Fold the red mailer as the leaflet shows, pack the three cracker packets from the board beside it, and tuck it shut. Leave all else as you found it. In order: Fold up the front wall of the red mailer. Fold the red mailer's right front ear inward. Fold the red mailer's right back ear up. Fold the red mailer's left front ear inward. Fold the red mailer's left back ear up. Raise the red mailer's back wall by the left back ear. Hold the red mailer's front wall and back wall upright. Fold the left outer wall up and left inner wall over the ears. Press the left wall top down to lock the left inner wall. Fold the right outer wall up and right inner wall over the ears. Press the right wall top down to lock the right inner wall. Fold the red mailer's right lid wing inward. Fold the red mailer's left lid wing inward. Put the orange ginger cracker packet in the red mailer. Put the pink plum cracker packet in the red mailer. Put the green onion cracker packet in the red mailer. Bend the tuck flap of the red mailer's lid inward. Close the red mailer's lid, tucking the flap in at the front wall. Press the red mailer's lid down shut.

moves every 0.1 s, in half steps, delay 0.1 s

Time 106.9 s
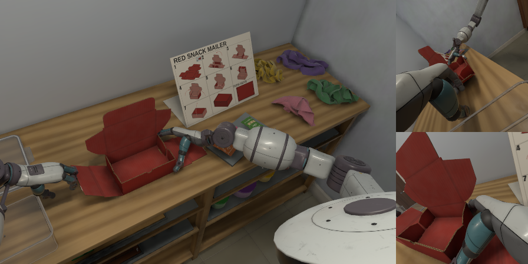C548 R486752441435557450439500579119t521474645i530638647m507637649e645718404 L411738387512598518417520449044t521475654i530410655m506409654e408687261

L511522508506500489500
Rt499507502i500488505m498498501 L523516517510502484500
L536506525513502480500m500496501
L547492531513504482500m500495502e508520513
L552480536510504484500m500494502e505510519
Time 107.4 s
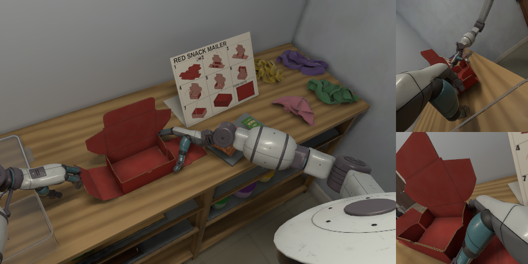C548 R486752441435557450439500579119t521474645i530640647m507637649e645718404 L416740390525593526420535451043t522475654i530410655m506412653e411693262

L559474540503502493500
Rt499506501i500488504m498500500 L565476543495500505500m501497501
L568478544494498511500
Rt499505501i500489504 L565482543495500509500
Ri500488504m498499500 L558490538e503494530
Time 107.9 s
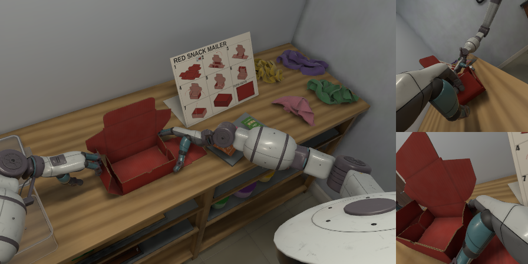C548 R486752441435557450439500579119t521475645i530640647m507637649e645718404 L432734401525593526420535452046t522475653i530410655m506407656e411692269

Rt499506502i500487505m498498501 L550496535m500501499e502496528
L545504531
Rt499507502i499486505 L543514528m499500499
L538526524m499501500
Ri500487505 L532536521i500496501
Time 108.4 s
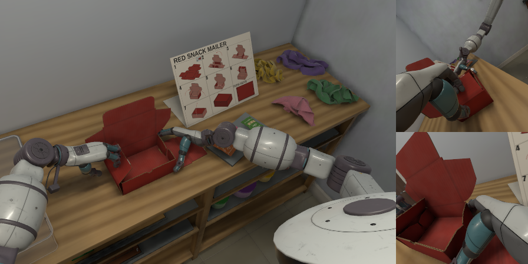C548 R486752441435557450439500579119t521475645i530639647m507637649e645718404 L444734408524594525419534452043t522475653i530414654m506408654e413693275

Rt500506502 L523546517i500494501m500501500
L512554510i500494501
Rm498499500 L505552505495498509500i500495501e505504509
Ri500487505 L502558502485496523500e498482514
Rt500506501 L499538508482496529500i500499500e494466527
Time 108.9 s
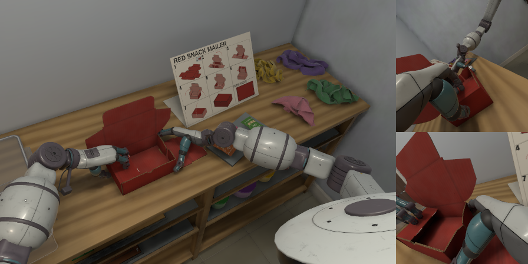C548 R486752441435557450439500579119t521474645i530640647m507638649e645718404 L449745411522595524419531451046t522475654i530407655m506409654e415695279

L494530511478498530500i500501500e498464539
L486524516480498527500i500502500m500501500e501466546
L483520521481498523500i500503500
L484518517486498516500m500502500
Rt498506502i500485505 L491506509493498509500i500503499
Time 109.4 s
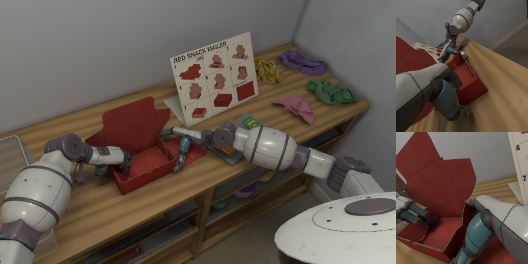C548 R486752441435557450439500579119t522475645i530641647m507637649e645718404 L445752414499600507416503446046t522475654i530407655m506409654e415688290

L496502503
Li500503499
Rt498507502 Lt500498500i500499500m500499500
Rt498508502m498498501 Lt501486501m500499500
Lt503476496i500501500m500501500
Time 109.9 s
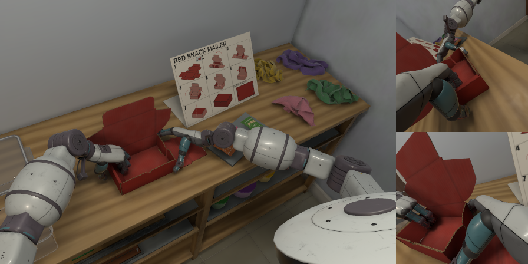C548 R486752441435557450439500579119t521474645i531639647m507637649e645718404 L445752415496600506416500446045t522474654i530408655m506409655e415688290

Lt503475495i501507501m499508502
Ri499486505 Lt504474492
Lt503476492
Lt503475491i500504500
Lt502476490
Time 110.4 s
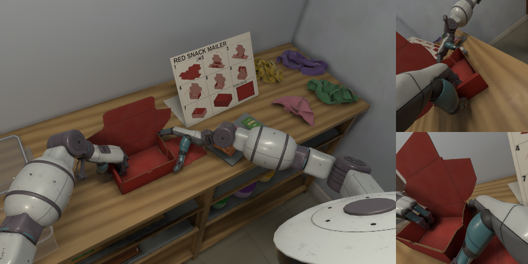C548 R486752441435557450439500579119t520475645i530639647m507637649e645718404 L444753414496600506416500446016t524450651i531413656m505414657e415688290

Lt502475489
Rt501507502i501487505m498499500 Lt502475488
Lt501475487
hold
hold
Rt503505502i500490504m499499500 L505498503501500496500t498508503i499509498m501509497
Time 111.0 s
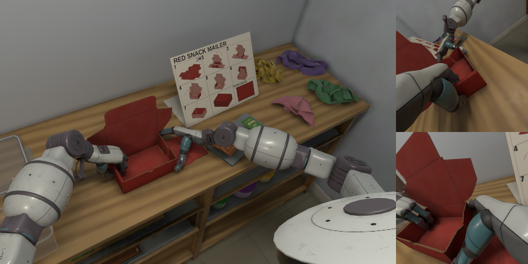C548 R487752441435557450439500579119t520475645i529640647m506637649e645718404 L444753414496600506416500446011t523444649i531413656m505413657e415688290

Rt500501500i500497501m499500500 L500500500503502493500t500498499i499517495m501513495
Rt500499500i500501500m500501500 L496502499505502493500t501486494i499523493m501516494
Rm500501500 L491502497505500493500t503475489m501511496
Rt497499499i500500499m500501499 L491502495505500493500m501506498
R502498500t500498499m499501499 L491502495505500493500
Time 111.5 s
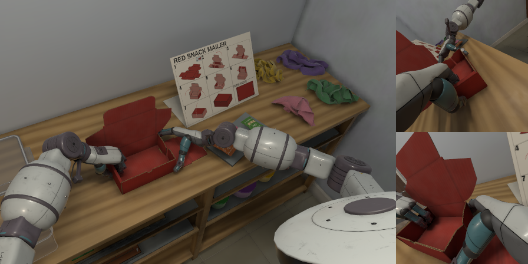C548 R486752441435557450439500579119t521473645i530643646m507638648e645718404 L443753414501600509416506446003t523447650i530423653m506422654e415690287

R516476512500502500500t505496497i500502498m499504497 L491502495505502493500
R532450523t498494496i500508494m499509493 L491502495505502493500
R545432531500502500500t499491494i500511492m499513491e538458512
R553432530500502500500t498491492i500512490m500512491
R563432531t501490491i500511490m500512490 L500500500
